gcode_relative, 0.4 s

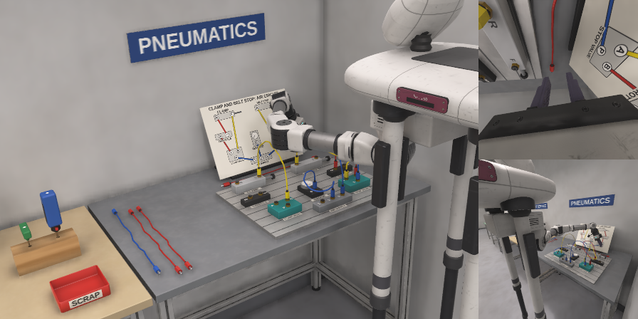R 899 -168 111, 12 -46 -88, 97 25 0, 31. Base. Camera -708 1072 892, 79 -47 -39, -53 -85 -6

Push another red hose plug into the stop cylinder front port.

G91 G1 X-3.7 Y-58.5 Z-43.3 A-12.0 B-3.2 C-12.6 S31.4
